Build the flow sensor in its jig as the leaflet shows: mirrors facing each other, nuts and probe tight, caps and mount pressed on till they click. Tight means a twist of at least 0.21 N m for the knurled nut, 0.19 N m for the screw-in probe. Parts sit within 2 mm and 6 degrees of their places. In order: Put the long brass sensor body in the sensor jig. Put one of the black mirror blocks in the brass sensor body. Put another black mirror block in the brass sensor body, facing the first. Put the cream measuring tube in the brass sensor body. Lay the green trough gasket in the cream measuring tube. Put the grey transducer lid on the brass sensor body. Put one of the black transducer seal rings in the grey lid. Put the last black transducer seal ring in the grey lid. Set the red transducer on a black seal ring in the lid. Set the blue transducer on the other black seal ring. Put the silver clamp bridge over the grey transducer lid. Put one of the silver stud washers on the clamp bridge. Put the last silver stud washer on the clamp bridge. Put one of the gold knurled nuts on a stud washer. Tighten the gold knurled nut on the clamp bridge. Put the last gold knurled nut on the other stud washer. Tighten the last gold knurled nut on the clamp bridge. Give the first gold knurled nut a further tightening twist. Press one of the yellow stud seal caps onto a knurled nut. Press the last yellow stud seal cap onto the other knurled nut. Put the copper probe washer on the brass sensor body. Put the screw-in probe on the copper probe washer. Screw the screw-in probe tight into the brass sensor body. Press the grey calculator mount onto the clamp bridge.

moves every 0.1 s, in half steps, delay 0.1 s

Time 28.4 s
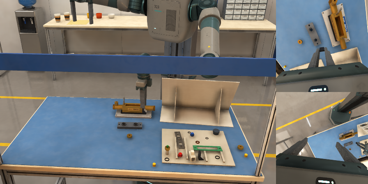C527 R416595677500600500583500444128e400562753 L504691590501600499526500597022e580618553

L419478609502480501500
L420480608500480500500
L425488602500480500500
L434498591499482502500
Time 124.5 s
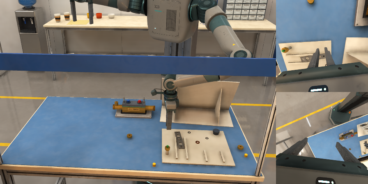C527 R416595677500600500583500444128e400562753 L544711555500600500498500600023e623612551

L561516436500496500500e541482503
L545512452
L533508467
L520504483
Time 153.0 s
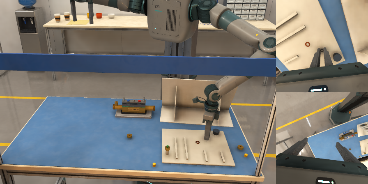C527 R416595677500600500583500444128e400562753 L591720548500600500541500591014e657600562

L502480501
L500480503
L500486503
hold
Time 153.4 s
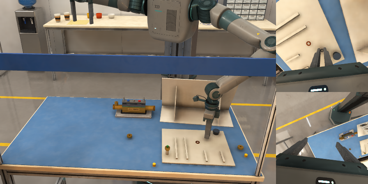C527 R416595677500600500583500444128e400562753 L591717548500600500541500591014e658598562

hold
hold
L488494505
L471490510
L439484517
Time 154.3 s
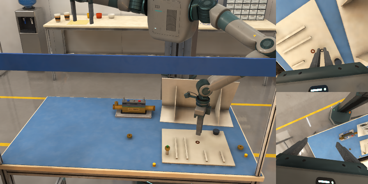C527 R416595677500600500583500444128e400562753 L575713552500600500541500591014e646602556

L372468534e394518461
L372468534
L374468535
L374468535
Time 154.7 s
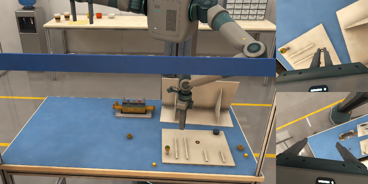C527 R416595677500600500583500444128e400562753 L553708557500600500541500591014e628606550

L374468535
L376468540
L379468548e376510490
L385466560e376506495
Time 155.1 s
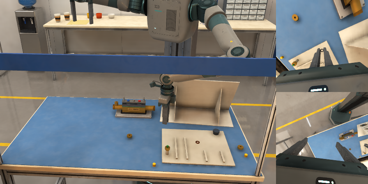C527 R416595677500600500583500444128e400562753 L531702564500600500541500591014e608609548

L394466573
L412468590
L428468604
L452468616
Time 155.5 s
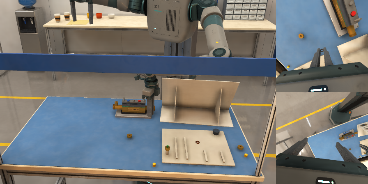C527 R416595677500600500583500444128e400562753 L513697576500600500541500591014e589610548

L473468626
L492470629
L501472626
L507478613
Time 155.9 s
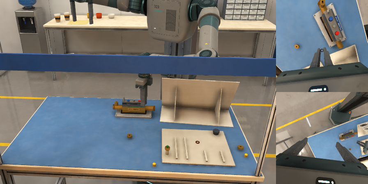C527 R416595677500600500583500444128e400562753 L508692597500600499541501591014e577614552

L507484597
L507494573e455514520
L506504552e469512516
L504508529
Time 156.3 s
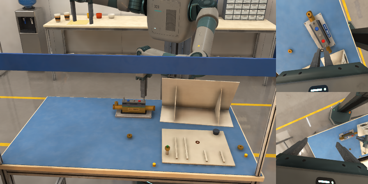C527 R416595677500600500583500444128e400562753 L508690613500600499541501591014e570617555

L503508515
L502506507
hold
hold
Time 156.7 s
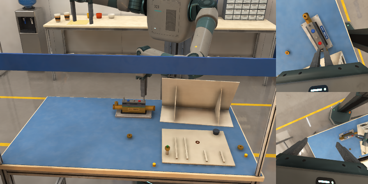C527 R416595677500600500583500444128e400562753 L509691616500600500541500591014e569618556

hold
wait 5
L504506501
L507514501
L507518501
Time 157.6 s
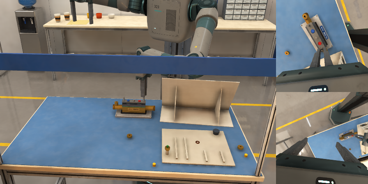C527 R416595677500600500583500444128e400562753 L509692616500600500541500591014e569619557

L504520501
L503528500
L503538500
L503536500
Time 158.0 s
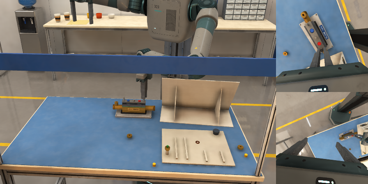C527 R416595677500600500583500444128e400562753 L509696616500600500541500591014e570622558

L503528500
hold
hold
hold
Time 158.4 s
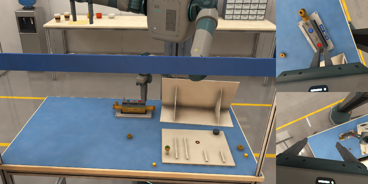C527 R416595677500600500583500444128e400562753 L509701616500600500541500591014e571623558

L504500501500500500507
hold
hold
L502500501
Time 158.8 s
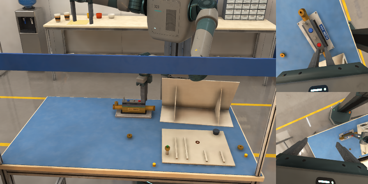C527 R416595677500600500583500444128e400562753 L509701616500600500541500591021e571624558

L502498501
L502486501
L502470501
L503448500
L501434496
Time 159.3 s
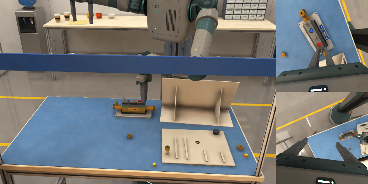C527 R416595677500600500583500444128e400562753 L509697616500600500541500591021e570622558

L497438479
L488456458500500500515
L479486428
L470514405
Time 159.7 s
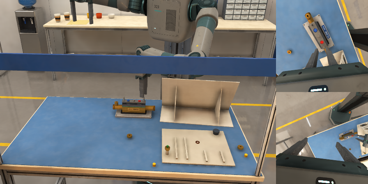C527 R416595678500600500583500444128e400562753 L507689610500600500541500591036e571616554

L467536389
L464548384
L464554384
L463556385
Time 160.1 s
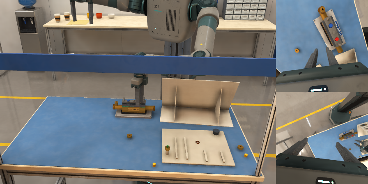C527 R416595677500600500583500444128e400562753 L500696591501600500541499591036e575614553

L464558387
L464558387
L466558388
L466554394
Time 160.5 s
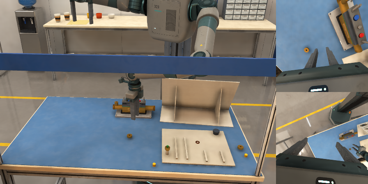C527 R416595677500600500583500444128e400562753 L494706571501600501541499591036e574616553

L472546409
L478538424
L484528447
L490518463
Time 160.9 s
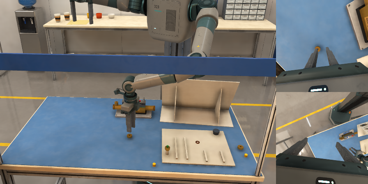C527 R416595677500600500583500444128e400562753 L489714557500600501541499591036e570618556

L495510478
L497504487
hold
hold
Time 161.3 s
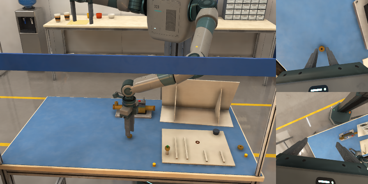C527 R416595677500600500583500444128e400562753 L488715554500600500541500591036e569618556

hold
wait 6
L503510500
L502520501
L503526503
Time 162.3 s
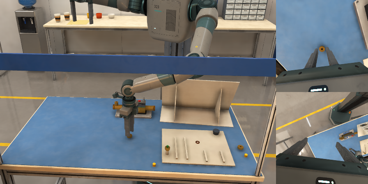C527 R416595677500600500583500444128e400562753 L488716554500600500541500591036e568619557

L502524501
L503516500
hold
hold
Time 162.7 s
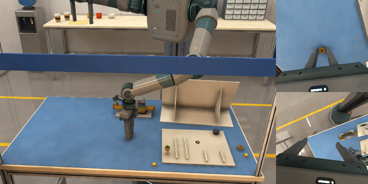C527 R416595677500600500583500444128e400562753 L488720554500600500541500591036e568621558

hold
L504498501500500500486
hold
hold
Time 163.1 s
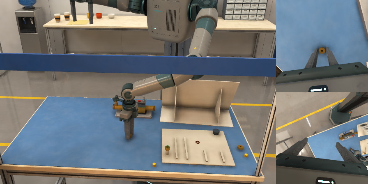C527 R416595677500600500583500444128e400562753 L488720554500600500541500591028e568621558

hold
L502498501500500500493
L502498501500500500504
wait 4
L503490500
L503480500
L503466500
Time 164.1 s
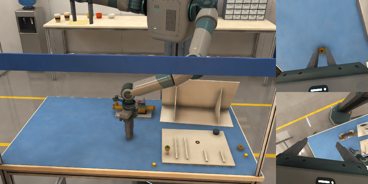C527 R416595677500600500583500444128e400562753 L488719554500600500541500591028e568620558

L504460501
L502464501
L502472501
L502484501
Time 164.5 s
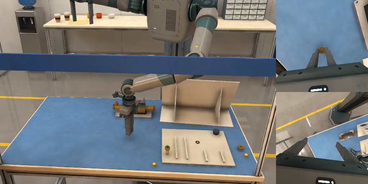C527 R416595677500600500583500444128e400562753 L488714554500600500541500591028e569617556

hold
hold
hold
B497499505
B487495518
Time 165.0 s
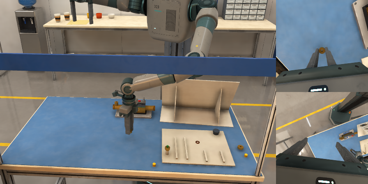C527 R416595677500600500583500444128e400562753 L488713554500600500541500591028e570617556

B474490535
B463486550
B458484558
B458484558
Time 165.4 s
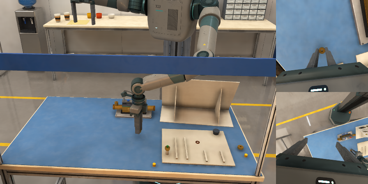C527 R422595673500600500589500455128e397562746 L509713559500600500530500595028e592617574

B463486551
B472490539
B485494522
hold
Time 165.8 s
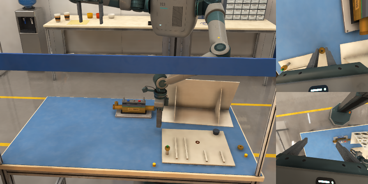C527 R430595671500600500595500467128e395562738 L531712569500600500516500599028e609617592

hold
hold
hold
hold
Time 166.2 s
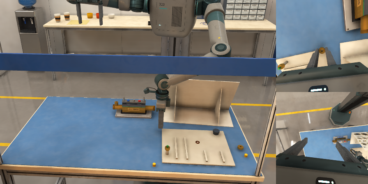C527 R429595668500600501595500468128e395562738 L531714568500600500516500599028e609617591

hold
hold
hold
hold
